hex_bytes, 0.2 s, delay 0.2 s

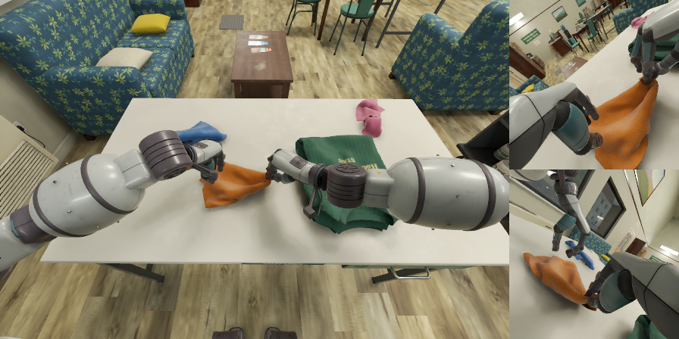R 60 554 368, -28 91 30, -61 -41 68, 0, tips 20 49 154, 31 63 155, 6 62 153. L -131 549 370, 0 100 0, -26 0 -96, 30, tips 20 -32 153, 31 -83 155, 6 -82 155. Base. Head 0 55. Camera 1424, 0 82 57, 100 0 0

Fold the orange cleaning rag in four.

800800800800800800FFF8008008008008008008008008008118198A5800800800BA48097F17FE7F680A7F2800800800800800800800800
